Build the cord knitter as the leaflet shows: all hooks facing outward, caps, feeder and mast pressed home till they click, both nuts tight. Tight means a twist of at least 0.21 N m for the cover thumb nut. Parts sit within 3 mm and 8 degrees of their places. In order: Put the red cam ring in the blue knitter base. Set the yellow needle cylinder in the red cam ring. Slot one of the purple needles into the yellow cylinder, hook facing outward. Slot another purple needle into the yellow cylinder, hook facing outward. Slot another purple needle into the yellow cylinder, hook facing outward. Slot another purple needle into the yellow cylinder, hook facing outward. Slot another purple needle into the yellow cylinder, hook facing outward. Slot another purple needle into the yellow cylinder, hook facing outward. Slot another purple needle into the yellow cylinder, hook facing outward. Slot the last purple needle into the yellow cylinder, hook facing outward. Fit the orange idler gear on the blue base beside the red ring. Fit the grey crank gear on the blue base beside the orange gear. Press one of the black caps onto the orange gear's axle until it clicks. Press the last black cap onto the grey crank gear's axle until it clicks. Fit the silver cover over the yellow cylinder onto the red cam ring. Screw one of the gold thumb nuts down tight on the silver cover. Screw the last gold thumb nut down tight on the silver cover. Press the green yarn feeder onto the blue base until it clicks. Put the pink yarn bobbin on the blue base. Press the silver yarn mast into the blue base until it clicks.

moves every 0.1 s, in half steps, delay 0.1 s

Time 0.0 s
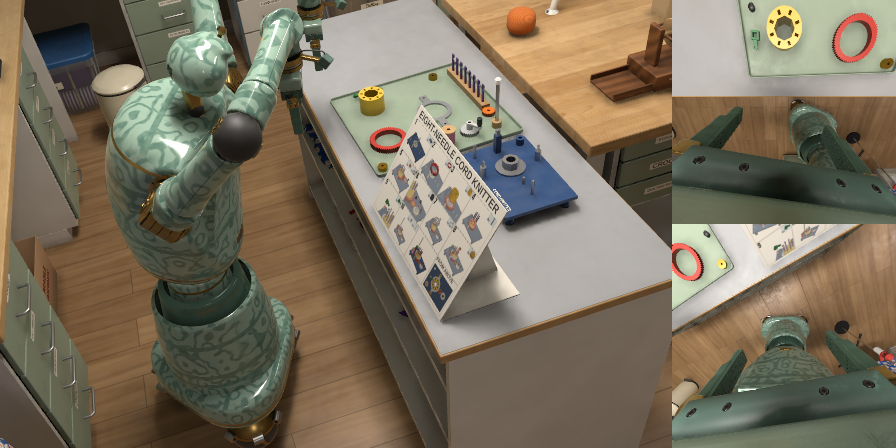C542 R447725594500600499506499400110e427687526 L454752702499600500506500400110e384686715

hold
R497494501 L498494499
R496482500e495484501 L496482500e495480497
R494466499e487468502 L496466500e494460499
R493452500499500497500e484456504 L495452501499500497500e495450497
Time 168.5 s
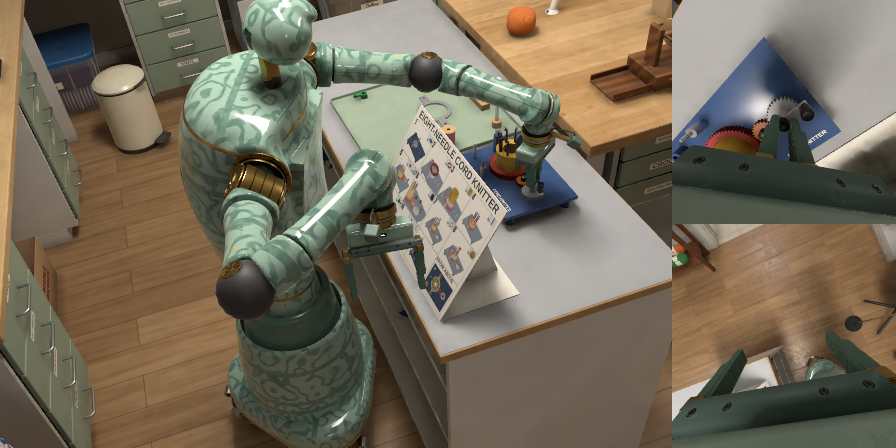C542 R490736466505591458401500488110e437698440 L581788588500600500438500422014e525729632

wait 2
L497516501
L497510501
L497502501
L497496501
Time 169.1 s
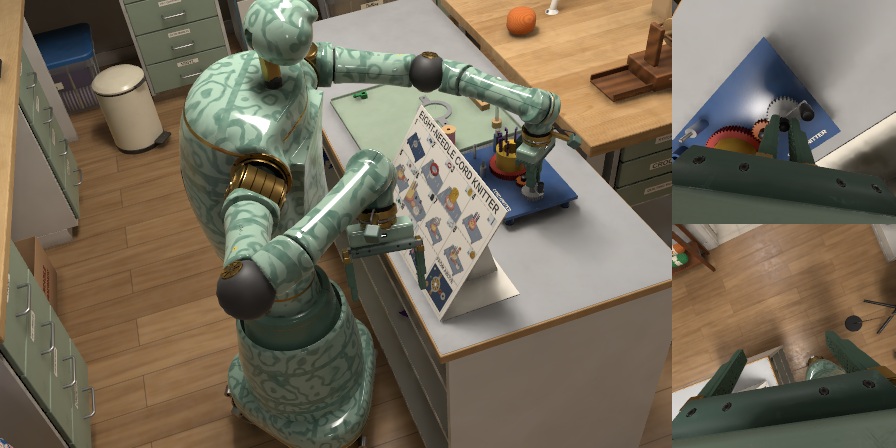C542 R491737466505591458401500488110e436698440 L581788588499600501438500422014e525729632

hold
L498496499
hold
hold
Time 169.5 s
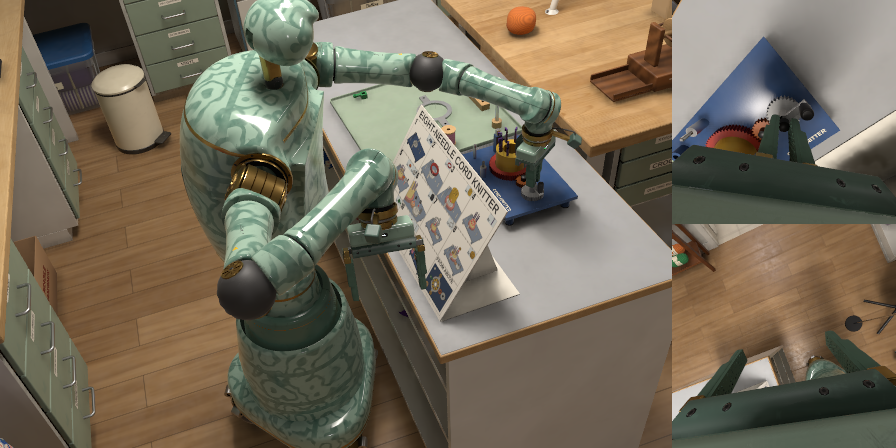C542 R491737466505591458401500488110e436698440 L581787588499600501438500422014e525729632

L497484501e502486504
L497472501
L497478501
L499494502
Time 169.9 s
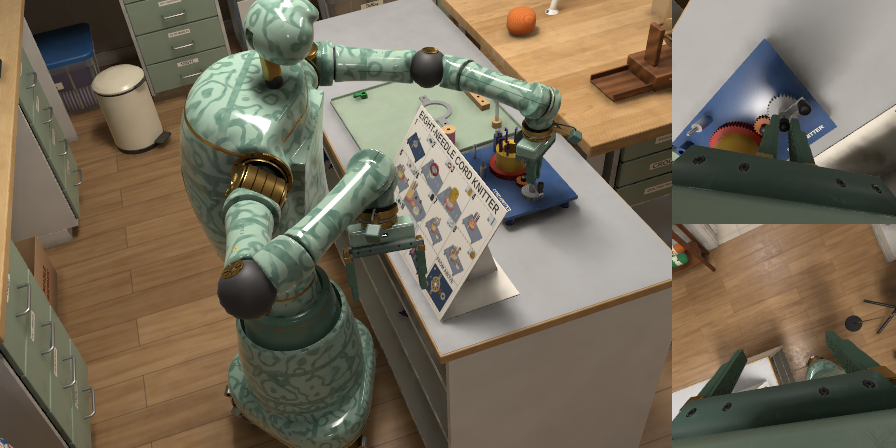C542 R491736466505591458401500488110e436698440 L581783588499600501438500422014e525726633

hold
hold
hold
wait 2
L500504500
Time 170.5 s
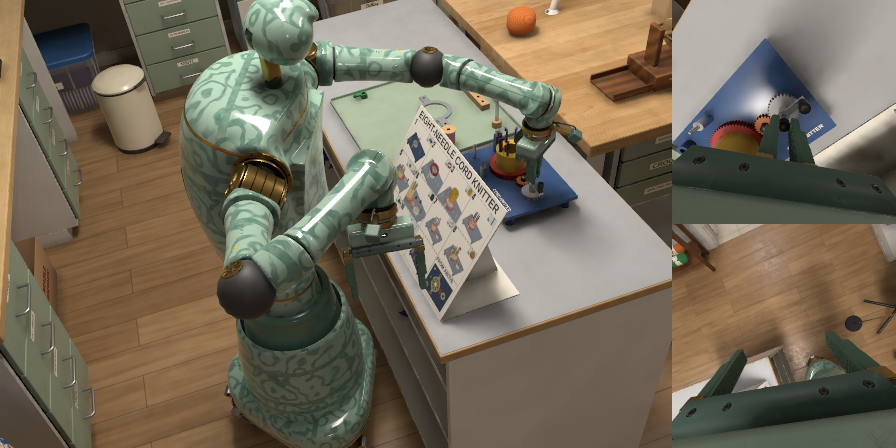C542 R491737466505591458401500488110e436698440 L581783588499600501438500422014e525726633

L497510501501500498500
L497512501
L499510502
L500506500
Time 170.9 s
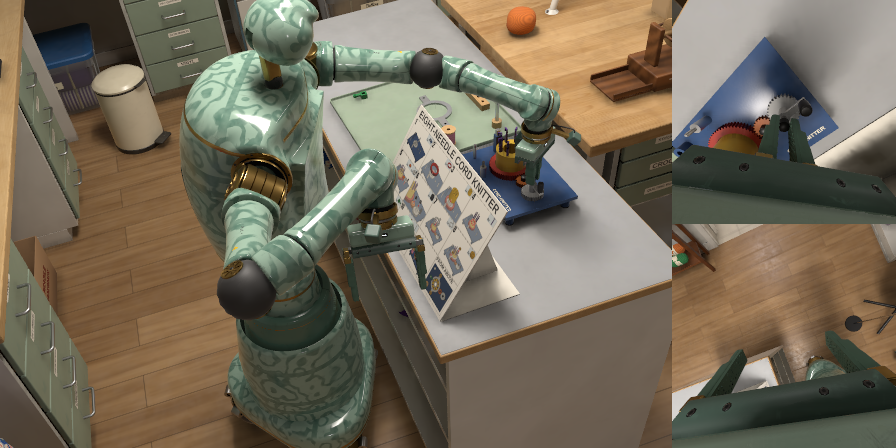C542 R491737466505591458401500488110e436698440 L581786588500600501438501422014e525727633

hold
hold
hold
hold
L497504501
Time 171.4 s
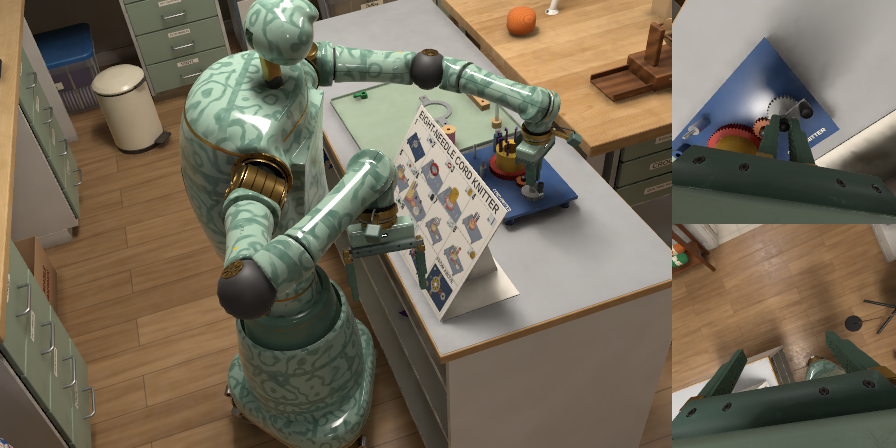C542 R491737466505591458401500488110e436698440 L581786588500600501438501422014e525727633

L497512501
L497516501
L497516501
L497522501
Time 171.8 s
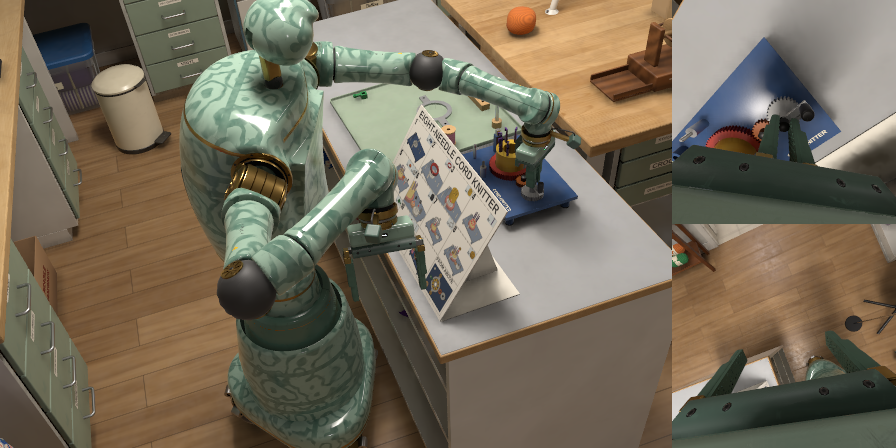C542 R491736466505591458401500488110e437698440 L581788588500600501438501422014e525728633

L497526501
L497528501
hold
hold
L497520501
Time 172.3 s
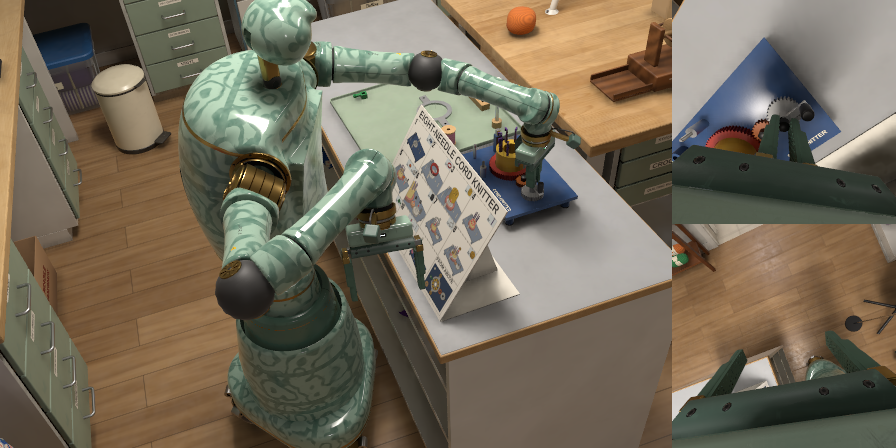C542 R490737466505591458401500488110e437698440 L581788588501600501438501422014e525728632

L497512501
L497504501
L497496501
L497494501
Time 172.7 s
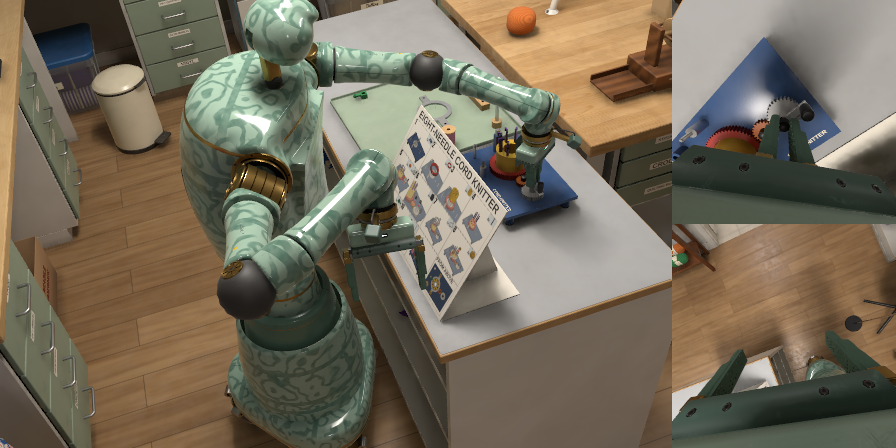C542 R491737466505591458401500488110e436698440 L581788588500600501438501422014e525728633

hold
hold
L497494501500500500510
hold
hold
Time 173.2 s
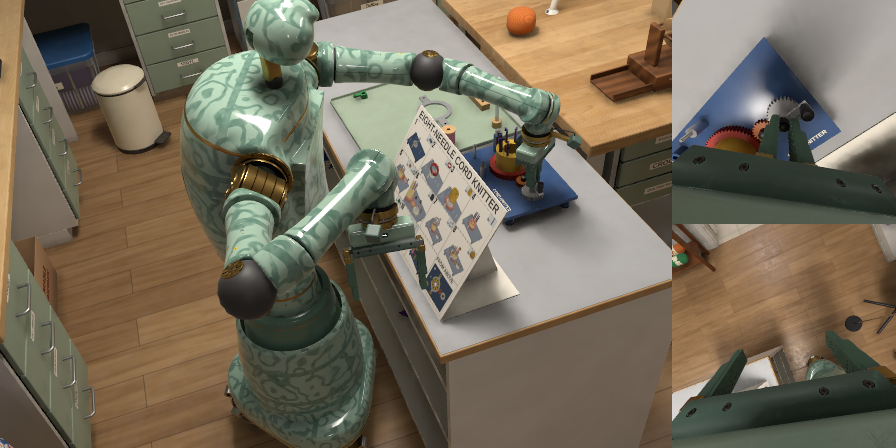C542 R491736466505591458401500488110e436698440 L581787588500600501438501422024e525728633

hold
hold
hold
hold
L497472501
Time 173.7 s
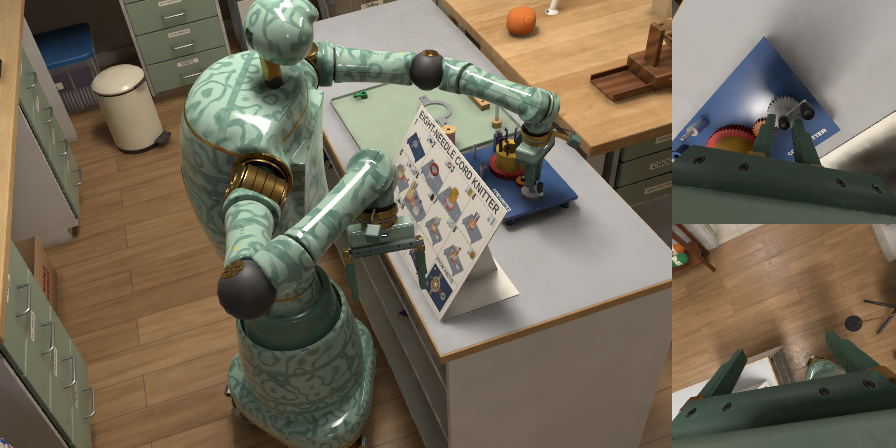C542 R491737466505591458401500488110e436698440 L581787588500600501438501422024e525728633

L498442503
L493420517
L483412534
L472418560
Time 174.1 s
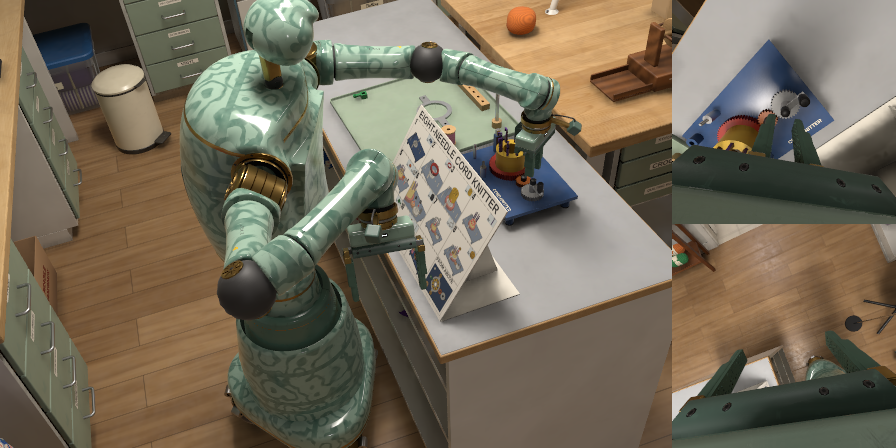C542 R491737466505591458401500488110e436698440 L580774590500600501438501422024e526720640

L463436583
L456460599499502502500
L450480610501502503540
L448498613501502503540
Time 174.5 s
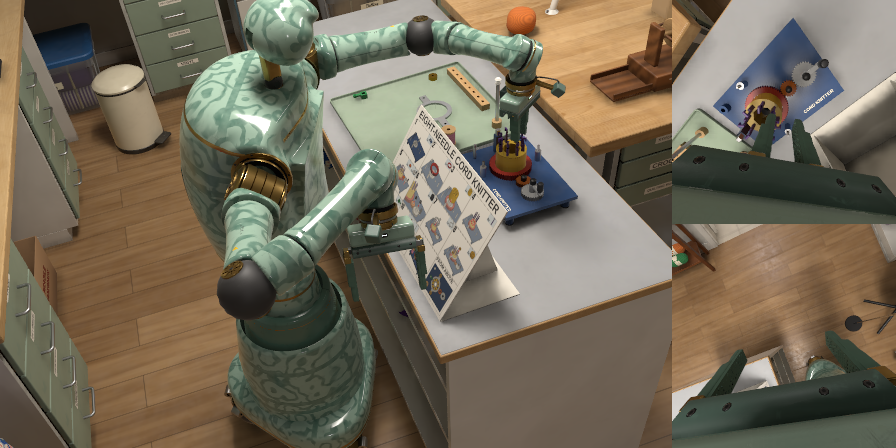C542 R491737466505591458401500488110e436698440 L572761609501600500437501422026e520716664

L449510616501502503540
L449520616501502503540
L449526616501502503529
L448532613
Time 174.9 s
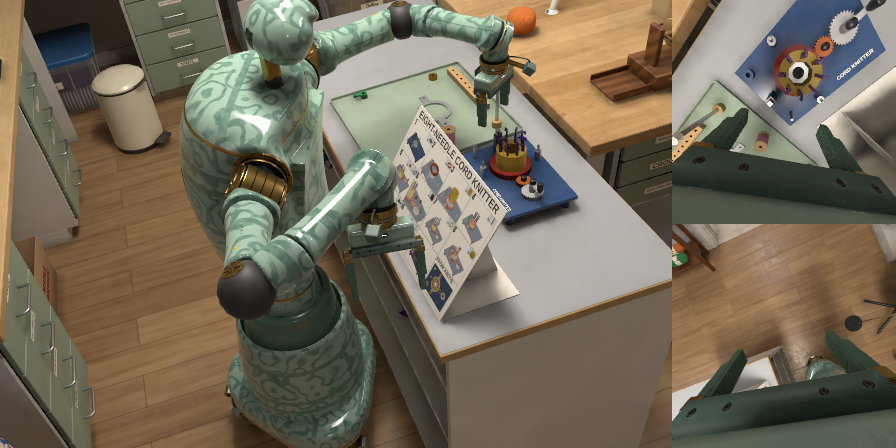C542 R491737466505591458401500488110e436698440 L561764634501600500436501423110e507718686

L450536610
L450542610501502503500
L451544608
L453546605
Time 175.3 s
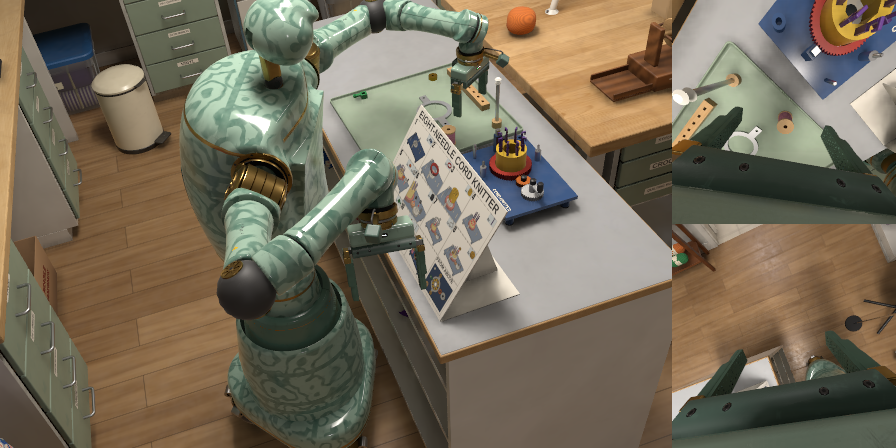C542 R491737466505591458401500488110e436698440 L550772659500600500435500424110e489721702

L453548605500502500500
L454552603
L454556603
L458560596
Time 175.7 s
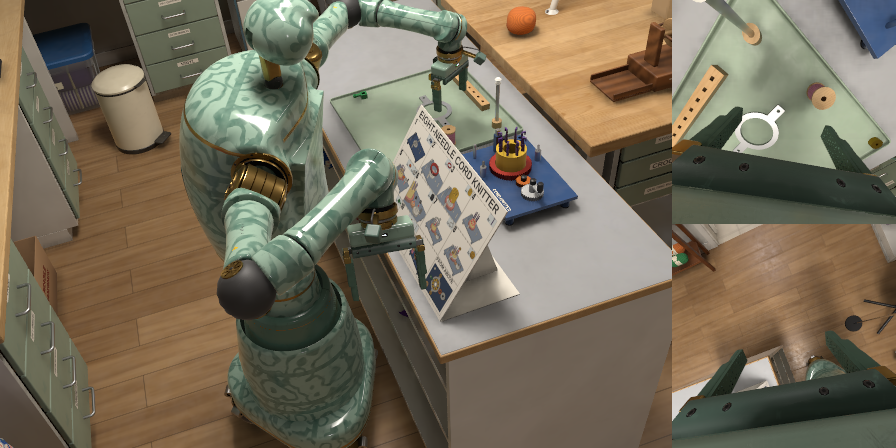C542 R491737466505591458401500488110e436698440 L540784682499600500434499425110e472719710

L465558584
L473552563503502499500
L483540537
L493520517
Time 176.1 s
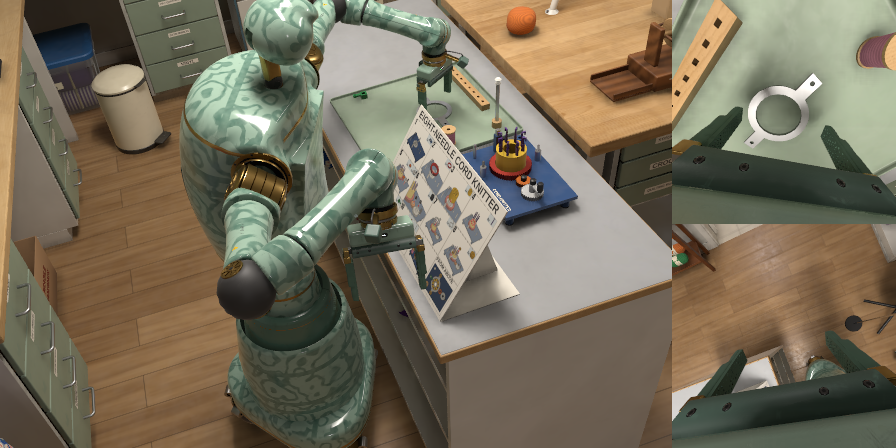C542 R491736467505591458401500488110e436698440 L533796698499600501433500426110e466718711

hold
L498500499
hold
hold
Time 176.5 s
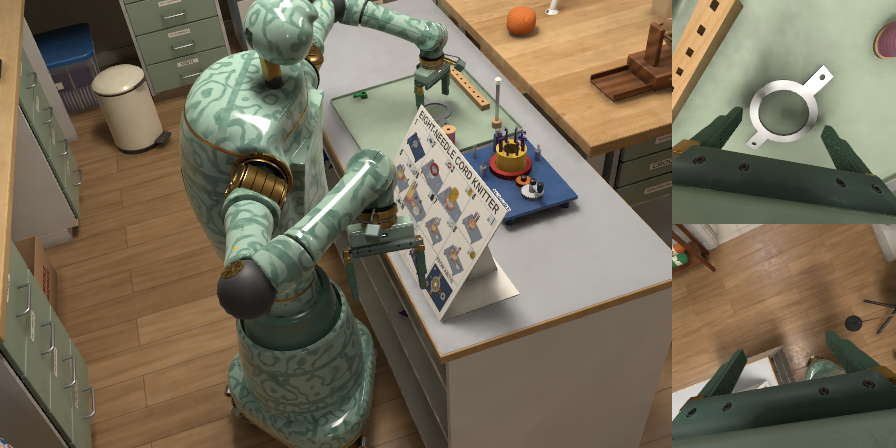C542 R491737466505591458401500488110e436698440 L532798699499600501433500425110e466718711

hold
L500498500
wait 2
L502516501500498500500
L502532501
L502534501
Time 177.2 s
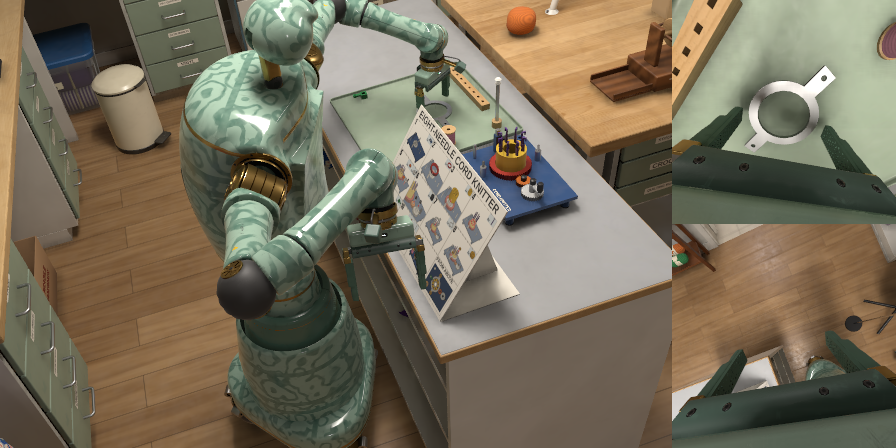C542 R491737466505591458401500488110e436698440 L533802699499600501434500425110e467719711

L500524500
L498512499
hold
hold
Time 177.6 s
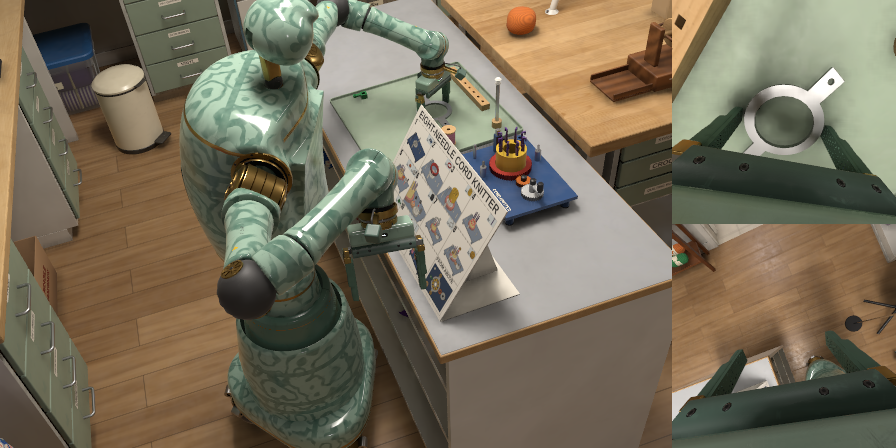C542 R491737466505591458401500488110e436698440 L533805699499600501434500425110e468720711

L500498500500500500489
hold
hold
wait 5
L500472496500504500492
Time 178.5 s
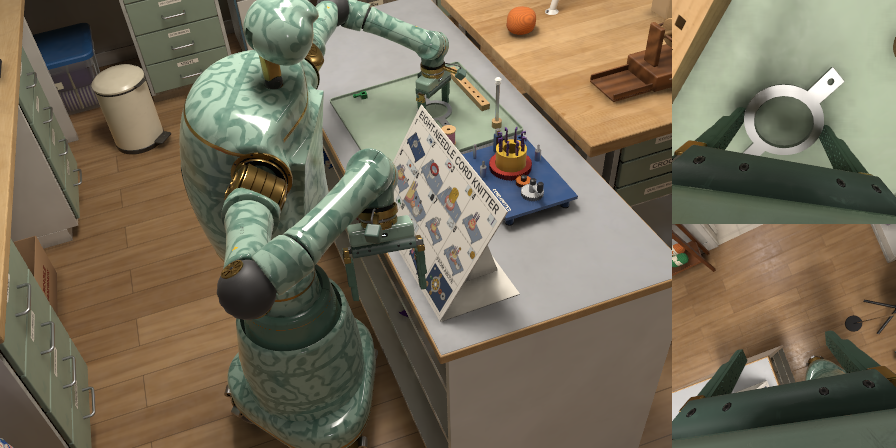C542 R491737466505591458401500488110e436698440 L533805699499600501434500425103e468720711

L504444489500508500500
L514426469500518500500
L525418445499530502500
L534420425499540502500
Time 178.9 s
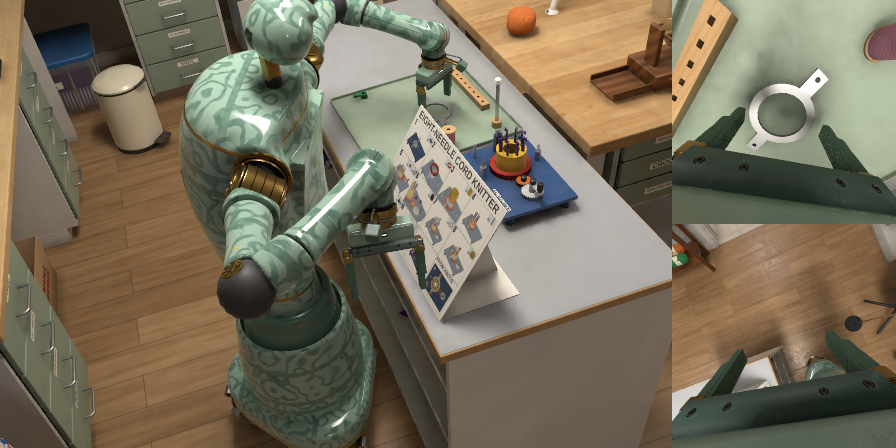C542 R491736467505590458401500488110e436698440 L535792694500600501426501432103e468718711

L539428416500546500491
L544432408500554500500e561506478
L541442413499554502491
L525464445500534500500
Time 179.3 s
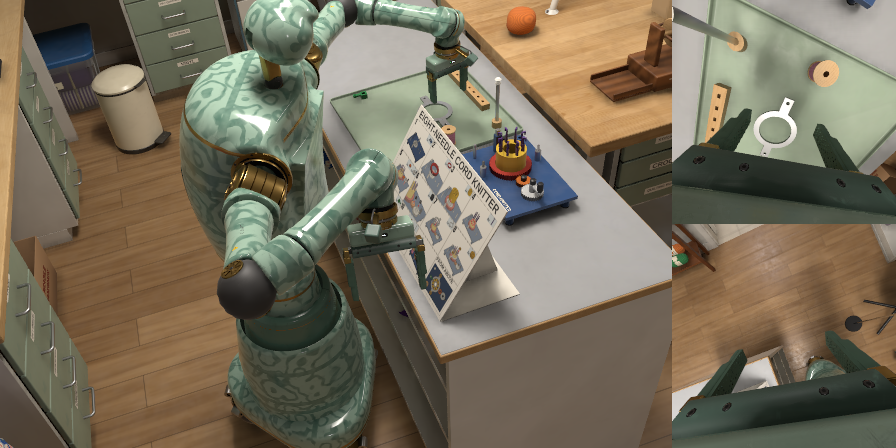C542 R491737466505590458401500488110e437698440 L544776675500600501407500464078e481720706

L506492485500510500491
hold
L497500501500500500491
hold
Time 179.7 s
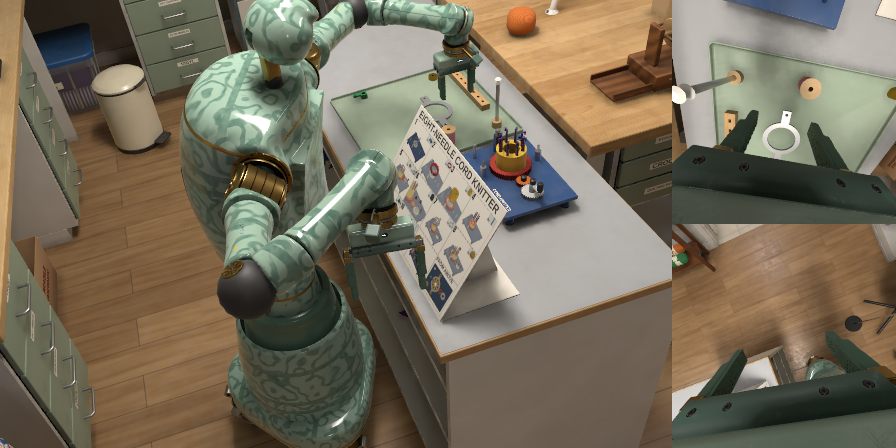C542 R491736467505590458401500488110e437698440 L546774671500600501404500473060e483720705

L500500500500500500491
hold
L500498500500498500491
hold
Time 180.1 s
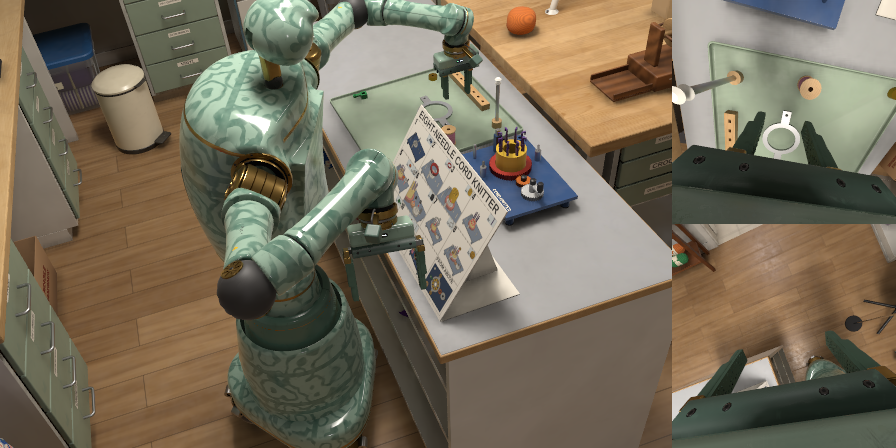C542 R491737466505591458401500488110e436698440 L546774671500600501404500473042e483720705

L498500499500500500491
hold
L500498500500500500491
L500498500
